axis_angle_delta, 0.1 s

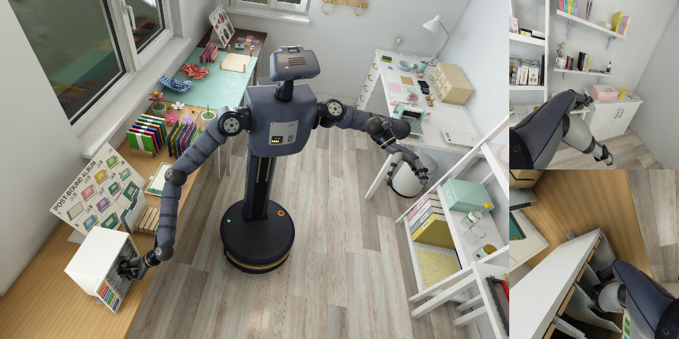R 425 -733 99, 3 -100 1, -1 -1 -100, 0, tips 15 40 124, 24 53 126, 6 54 125, -10 43 56, -22 42 51. L 493 330 550, 78 -23 -58, -41 -89 -20, 96, tips 15 12 123, 21 -106 124, 4 -106 125, -13 -107 122, -28 -104 102. Base. Camera 996 -380 1263, -65 20 -74, 21 97 8

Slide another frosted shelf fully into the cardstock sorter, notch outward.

right position: 0.0 -0.1 0.0; gripper: 0.2; thumb: 0.0 -0.3 0.0; index: 0.0 0.3 0.0; middle: 0.0 0.2 0.0; ring: 0.0 0.0 0.0; little: 0.1 -0.1 0.1
left position: 0.0 0.0 0.0
base: 0.0 0.0 0.0
